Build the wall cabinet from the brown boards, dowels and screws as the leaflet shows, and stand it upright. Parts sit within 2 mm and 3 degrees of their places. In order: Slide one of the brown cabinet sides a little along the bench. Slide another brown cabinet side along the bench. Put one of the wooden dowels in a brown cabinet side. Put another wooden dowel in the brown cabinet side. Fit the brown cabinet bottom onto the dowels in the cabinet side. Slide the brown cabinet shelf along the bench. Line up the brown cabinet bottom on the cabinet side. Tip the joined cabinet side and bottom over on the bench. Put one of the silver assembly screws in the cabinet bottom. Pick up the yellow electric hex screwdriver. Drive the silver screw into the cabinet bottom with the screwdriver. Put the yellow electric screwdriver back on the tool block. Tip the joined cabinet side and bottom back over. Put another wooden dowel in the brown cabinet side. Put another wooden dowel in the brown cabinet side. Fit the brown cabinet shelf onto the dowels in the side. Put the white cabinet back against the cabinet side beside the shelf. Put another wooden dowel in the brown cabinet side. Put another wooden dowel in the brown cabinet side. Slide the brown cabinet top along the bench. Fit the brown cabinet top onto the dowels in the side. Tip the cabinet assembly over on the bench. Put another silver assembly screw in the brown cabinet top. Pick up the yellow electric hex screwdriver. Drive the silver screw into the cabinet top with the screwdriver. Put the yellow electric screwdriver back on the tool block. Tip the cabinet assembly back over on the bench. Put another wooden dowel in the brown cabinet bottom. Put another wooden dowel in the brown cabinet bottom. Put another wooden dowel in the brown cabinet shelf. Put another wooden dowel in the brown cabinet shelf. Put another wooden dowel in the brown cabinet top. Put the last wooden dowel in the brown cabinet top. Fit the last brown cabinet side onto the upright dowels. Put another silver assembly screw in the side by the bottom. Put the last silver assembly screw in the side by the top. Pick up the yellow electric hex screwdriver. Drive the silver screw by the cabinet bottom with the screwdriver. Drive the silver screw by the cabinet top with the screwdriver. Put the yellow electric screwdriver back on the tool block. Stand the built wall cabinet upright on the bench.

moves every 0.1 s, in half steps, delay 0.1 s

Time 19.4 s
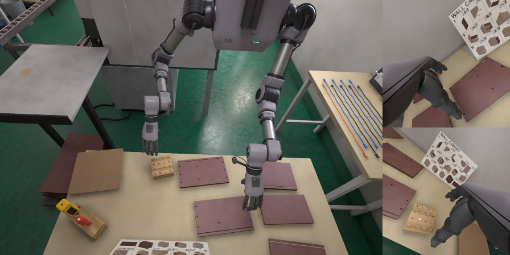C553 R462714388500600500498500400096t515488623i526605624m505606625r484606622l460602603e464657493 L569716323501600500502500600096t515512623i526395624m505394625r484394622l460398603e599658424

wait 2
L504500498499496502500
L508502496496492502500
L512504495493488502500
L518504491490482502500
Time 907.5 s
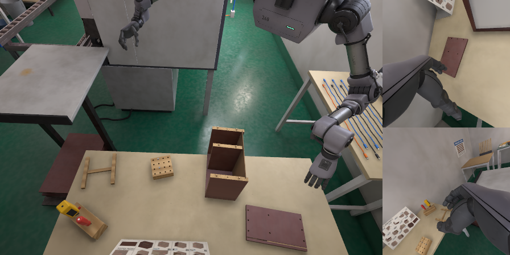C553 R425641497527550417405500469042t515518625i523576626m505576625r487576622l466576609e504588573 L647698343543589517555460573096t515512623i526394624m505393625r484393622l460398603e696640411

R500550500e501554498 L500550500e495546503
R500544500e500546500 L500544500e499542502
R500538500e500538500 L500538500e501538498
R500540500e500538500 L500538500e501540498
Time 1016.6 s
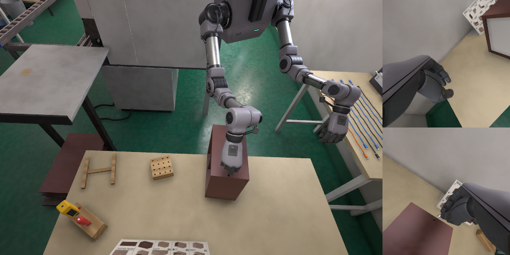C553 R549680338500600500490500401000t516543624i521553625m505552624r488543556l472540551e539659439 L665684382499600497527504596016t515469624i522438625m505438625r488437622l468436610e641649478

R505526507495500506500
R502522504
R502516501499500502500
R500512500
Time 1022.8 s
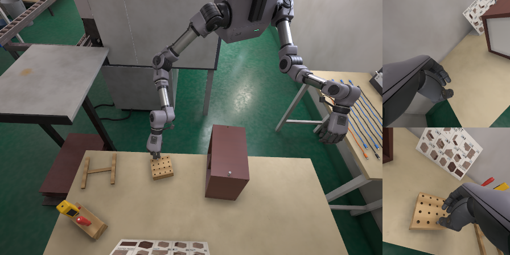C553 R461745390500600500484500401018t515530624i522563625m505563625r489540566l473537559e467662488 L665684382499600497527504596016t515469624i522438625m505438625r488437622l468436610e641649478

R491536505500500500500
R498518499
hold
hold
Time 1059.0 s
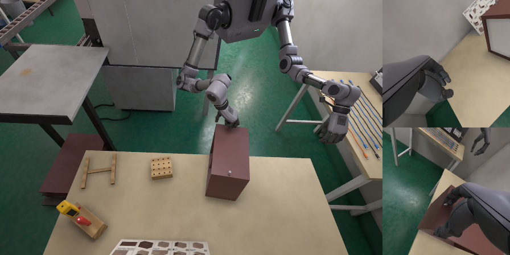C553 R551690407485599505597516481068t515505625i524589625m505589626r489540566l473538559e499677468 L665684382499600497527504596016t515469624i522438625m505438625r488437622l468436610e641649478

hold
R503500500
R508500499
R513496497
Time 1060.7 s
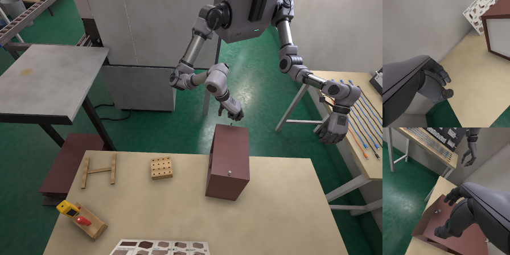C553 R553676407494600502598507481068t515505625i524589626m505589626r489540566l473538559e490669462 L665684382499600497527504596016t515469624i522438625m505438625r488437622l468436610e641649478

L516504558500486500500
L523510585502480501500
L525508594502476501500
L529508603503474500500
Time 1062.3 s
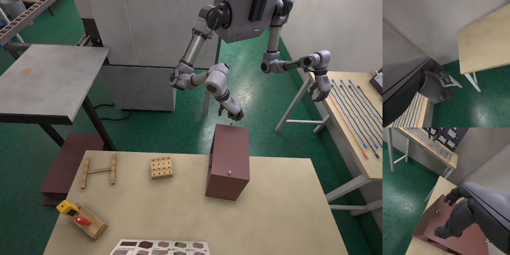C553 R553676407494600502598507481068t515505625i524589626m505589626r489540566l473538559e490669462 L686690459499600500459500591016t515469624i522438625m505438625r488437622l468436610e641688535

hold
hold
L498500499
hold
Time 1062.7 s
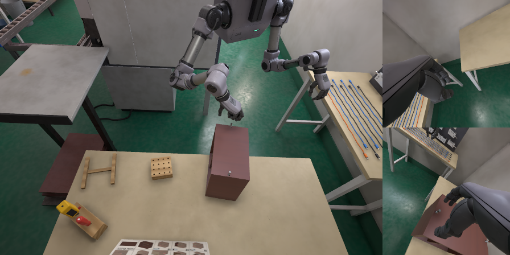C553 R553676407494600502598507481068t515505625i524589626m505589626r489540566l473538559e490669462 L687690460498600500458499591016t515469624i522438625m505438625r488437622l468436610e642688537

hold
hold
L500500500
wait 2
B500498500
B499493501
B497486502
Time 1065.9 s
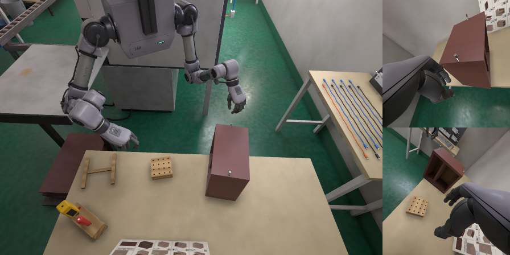C553 R433676361493600501599507492068t515505625i524589626m505589626r489540566l473538559e364669410 L560690429498600500449499586016t515469624i522438625m505438625r488437622l468436610e507689500

B497481502
B498488501
hold
hold
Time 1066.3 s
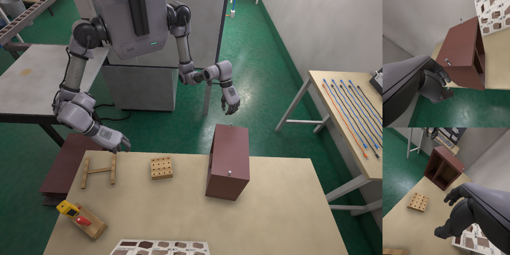C553 R428676359493600501599507492068t515505625i524588626m505589626r489540566l473538559e359669408 L554690428499600500449499586016t515469624i522438625m505438625r488437622l468436610e501688498

hold
hold
hold
hold
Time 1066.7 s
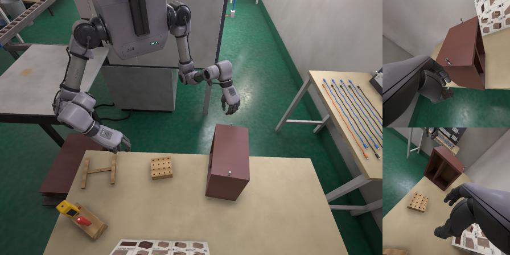C553 R428676360493600501599507492068t515505625i524589626m505589626r489540566l473538559e359669408 L555690428499600500449499586016t515469624i522438625m505438625r488437622l468436610e502688499

hold
Ri500501500
Rt500496500i500505501m500503500r500499505l500499501
Rt500490500i501511500m500508500r500501525l501498514
Rt500485499i501514499m500514500r499528550l499510539
Rt501487498i501511498m500514499r496555548l492543546
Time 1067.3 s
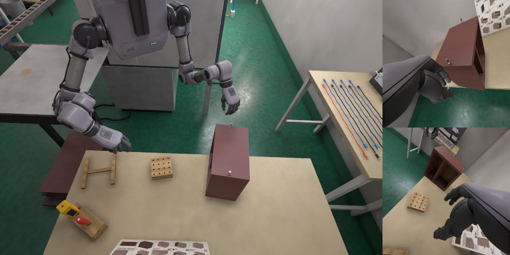C553 R428676360493600501599507492088t515495625i525600626m505597626r489543596l474535579e359669408 L555690428499600500449499586016t515469624i522438625m505438625r488437622l468436610e502688499

Rr495562526l487563527
Rt500497499m500504500r497535505l490548505
Rr498517498l495524494
Rl498509496
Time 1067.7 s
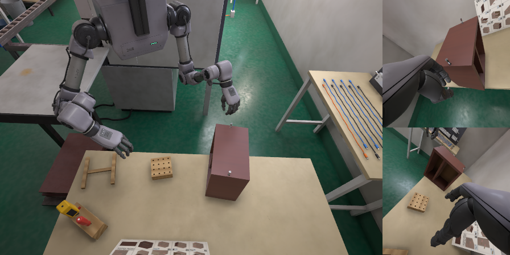C553 R428676360493600501599507492096t515488623i526603625m505606625r484602623l461597606e359669408 L555690428499600500449499586016t515469624i522438625m505438625r488437622l468436610e502688499

hold
R498502499t500507502i500499500m500499500r500499500l500498501
R482510485500506500500t500510502i500496501m500495500r500495500l501494503
R463520466500510500500t500512501i499494500m500492500r501492500l502492504
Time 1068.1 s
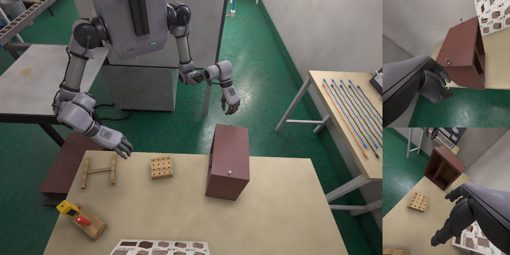C553 R427677358493600502599507491093t515493624i525599626m505605625r484603622l461598605e357668408 L555690428499600500449499586016t515469624i522438625m505438625r488437622l468436610e502689499

R445530451500516500500t500512500i499494499m500490500r501490500l502492503
R437538442500520497500t500510500i500495499m500490500r501490500l502491503
R431540437500520497500t500504500i499494499m500489500r501490500l502493501
R429540435498520499500t500505500i499492500m500490500r500495500
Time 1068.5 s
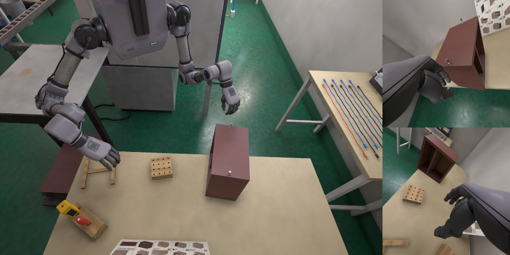C553 R414685347495600503597506478070t515506625i525591626m505591625r485590622l464586609e342657408 L555690428498600500449499586016t515469624i522438625m505438625r488437622l468436610e502688499

R429540435498522499500i500497500m500495500r500495500
R431540437498522499500i500496500m500497500r500496500
R429540438500520500500t500503500i500499500m500499500
R432538438500520500500t500499500i500501500r500499500
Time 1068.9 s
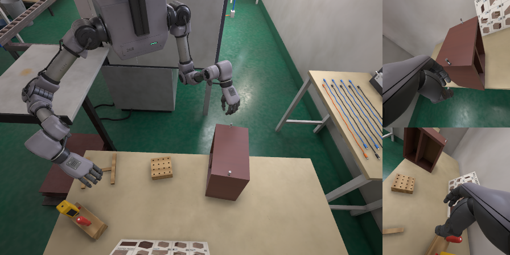C553 R398694333496600504593505463061t515510625i524585626m505585625r486585622l464585609e336651408 L555690428498600500449499586016t515469624i522438625m505438625r488437622l468436610e502689499

R432538438498520499500t500499500i500499500m500499500
R432540438498520499500t500503500
R429542435498522499500t500500499i500501500
R433540436498520499500t500501500i500501500
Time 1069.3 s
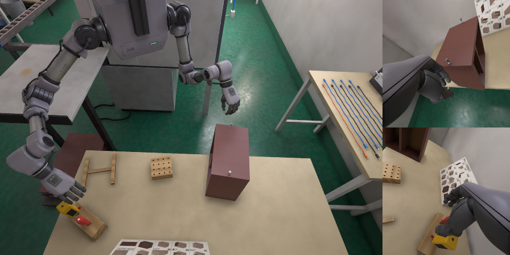C553 R383702319498600504586504449059t515511624i524585626m505585625r486585622l464585609e339652406 L555690428499600500449499586016t515469624i522438625m505438625r488437622l468436610e502689499

R444534448500516500500t500498500i500499500
R458524462499512502500
R477514478499508502500
R492506491
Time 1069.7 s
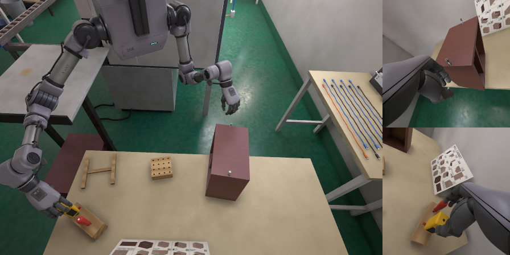C553 R373708311499600504581503441060t515509624i524585626m505585625r486585622l464585609e345653401 L555690428499600500449499586016t515469624i522438625m505438625r488437622l468436610e502689499

hold
hold
hold
hold
R500500500
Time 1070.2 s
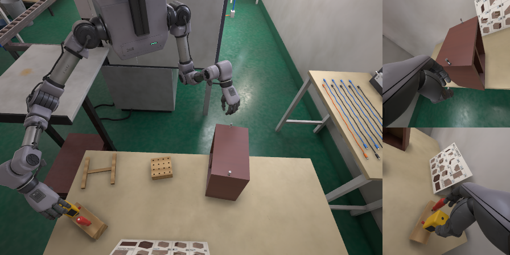C553 R373708311498600504581504441060t515509624i524585626m505585625r486585622l464585609e345653401 L555690428499600500449499586016t515469624i522438625m505438625r488437622l468436610e502689499

R499506502
R499516502498502499500
R499530504496504499500t500503500i500498500m500497500r500497500l501495500
R499542504496504499500t500505500i500496500m500495500r500495500
R497550503496502499500i500496500
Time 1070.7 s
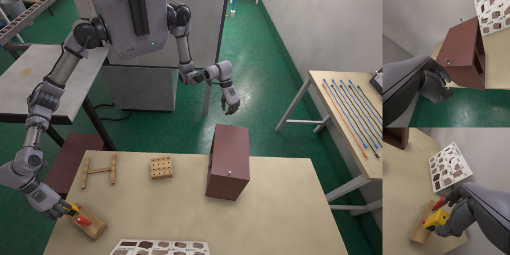C553 R373712311499600502579502439057t515511624i524583626m505583625r486583622l465582609e346656403 L555690428499600500449499586016t515469624i522438625m505438625r488437622l468436610e502688499

R499552502t500504500i500498500m500499500
R500552500t501520497i499490499m500494499r500499500
R500552500t500502500i500498500m500499500
R500546500t500495500i500501500
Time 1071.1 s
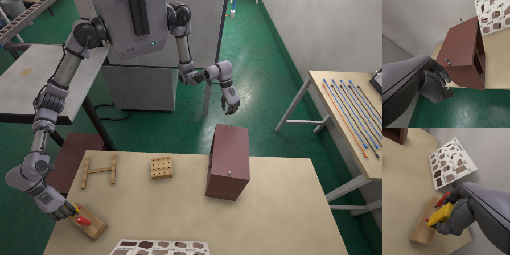C553 R373724311500600501579501439039t516522624i523576625m505577625r486580622l465580609e351660403 L555690428499600500449499586016t515469624i522438625m505438625r488437622l468436610e502688498

R500540500t499491501i500503500
R500526500
R500510500t500499500
hold
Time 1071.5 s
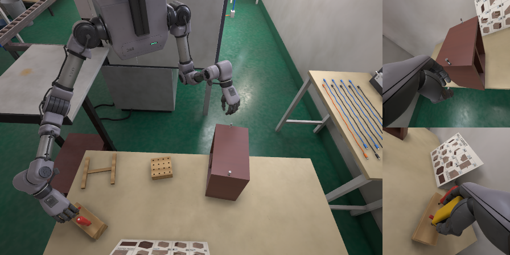C553 R373731311500600501579501439050t515514625i523579625m505579625r486580622l465580609e355661402 L555690428499600500449499586016t515469624i522438625m505438625r488437622l468436610e502689498

hold
R500500500t500503500i500497500m500497500r500497500l501495500
Rt500505500i500495500m500495500r500495500l501493500
Rt500505500i500495500m500495500r500495500l501493500
Rt500504500i500495500m500495500r500495500l501494500
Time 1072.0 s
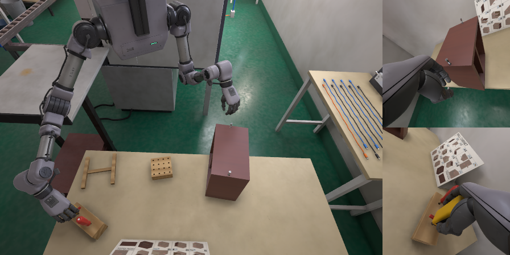C553 R373731311499600501579501439043t515518624i523576625m505575625r487576622l466575609e355661402 L555690428499600500449499586016t515469624i522438625m505438625r488437622l468436610e502689499

Rt500504500i500495500m500494500r500495500l501495500
Rt500500499i500499500m500499500r501494500
Rt502522495i499490498m500495498
Rt505544483i498479494m500490496r500494498
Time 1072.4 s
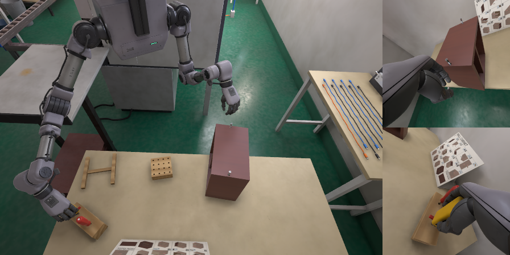C553 R373731311499600501579501439039t515518624i523572626m505572626r487571622l467569609e355661402 L555690428499600500449499586016t515469624i522438625m505438625r488437622l468436610e502689499

Rt508558468i497469488m500484494r501491497
Rt507555469m500483494r501490497
Rt506551473m500482493r501492498l500498500
Rt504545480i498473491m500484495l501497500
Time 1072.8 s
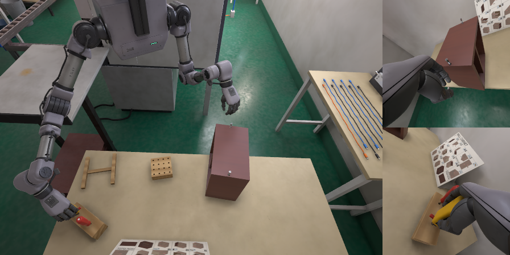C553 R373731312499600501579501439034t516523624i523572625m505572625r487571622l467568609e355661402 L555690428499600500449499586016t515469624i522438625m505438625r488437622l468436610e502688499

Rt504541482i498475492m500485495r501493498
Rt504542482
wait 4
R500494500
R500486500
R500476497t504545480i498473491m500484495
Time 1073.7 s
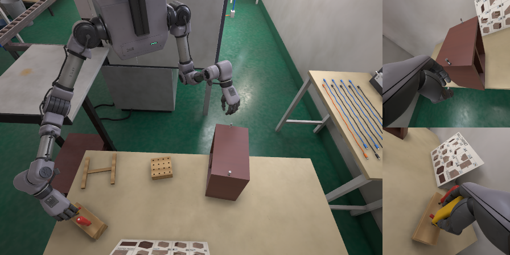C553 R373730312499600501579501439035t516522624i523572625m505572625r487571622l468566609e354661402 L555690428499600500449499586016t515469624i522438625m505438625r488437622l468436610e502689499

R500470497t505549475i498470489m500483494r501492498
R500460497t506554470i497467487m500481493
R500454500t507555468i497466487m500480493r501491498
R498446499
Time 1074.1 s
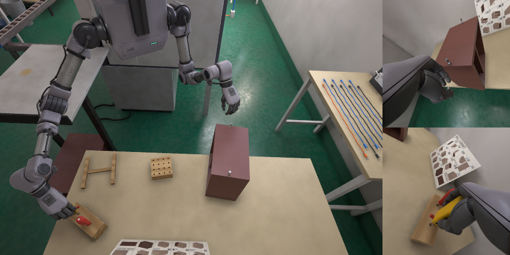C553 R373723311499600501579501439034t515523624i523572625m505572625r487572622l468566609e349659403 L555690428499600500449499586016t515469624i522438625m505438625r488437622l468436610e502688499

R500444500i497466486
R500442500
R500444497
R500452497
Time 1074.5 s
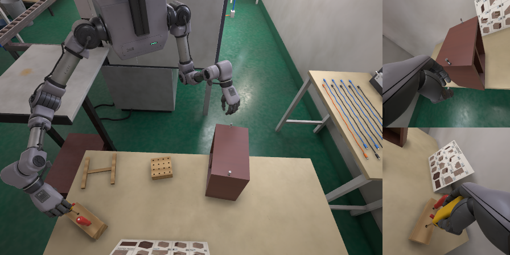C553 R373712312499600501579501439034t515523624i523572625m505573626r487572622l468566609e343654404 L555690428498600500449499586016t515469624i522438625m505438625r488437622l468436610e502688499

R500464497
R500480500
R500492500
hold
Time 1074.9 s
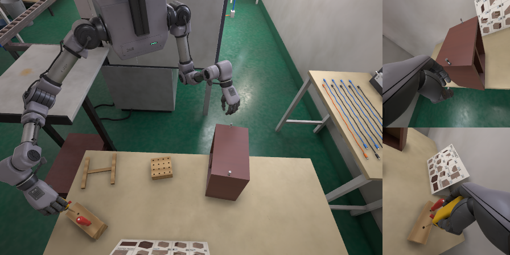C553 R373706311499600501579501439034t515523624i523572625m505573626r487572622l468566609e341651404 L555690428499600500449499586016t515469624i522438625m505438625r488437622l468436610e502689499

hold
B500503499
B501511498
B503522495
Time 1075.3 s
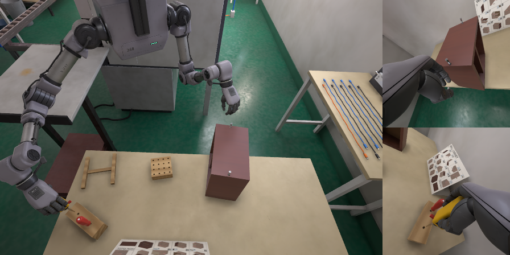C553 R373705312499600501579501439034t515523624i523572625m505573626r487572622l468566609e342651405 L556690428498600500449499586016t515469624i522438625m505438625r488437622l468436610e503689499

B505534492
B506544490
B506553488
B507560487
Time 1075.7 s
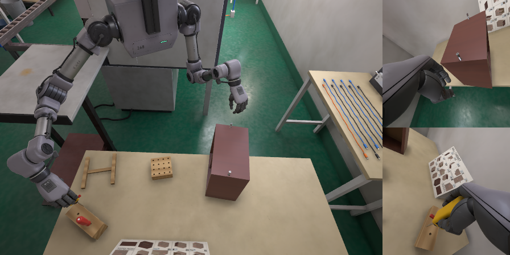C553 R385705321499600501577501436034t515523624i523572625m505573626r487572622l468566609e356651415 L570690432499600500451499587016t515469624i522438625m505438625r488437622l468436610e520689504

B508563486
B508565485
B508564485
B508562486
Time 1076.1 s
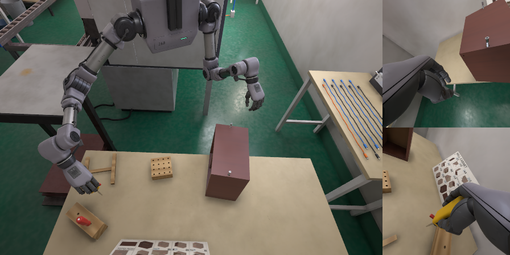C553 R404706335500600501574501433034t515523624i523572625m505573626r487572622l468566609e378651429 L594690438499600500455499589016t515469624i522438625m505438625r488437622l468436610e546688512

B508560487
B506551489
B505543490
B504533492
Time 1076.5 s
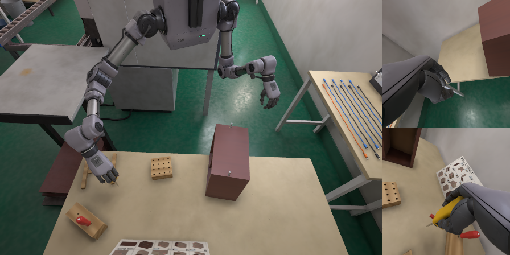C553 R420706345500600501572501431034t515523624i523572625m505573626r487572622l468566609e398651441 L613690441499600500458499591016t515469624i522438625m505438625r488437622l468436610e568688517

B503523495
B501511498
hold
hold
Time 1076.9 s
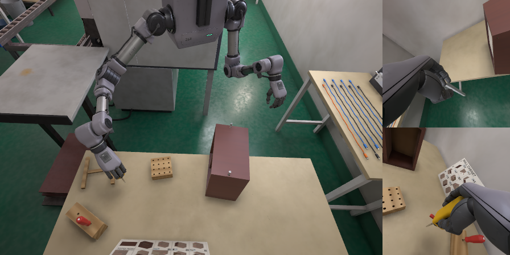C553 R424706348500600501571501430034t515523624i523572625m505573626r487572622l468566609e403651444 L618690442498600500459499591016t515469624i522438625m505438625r488437622l468436610e574688518

hold
hold
hold
hold
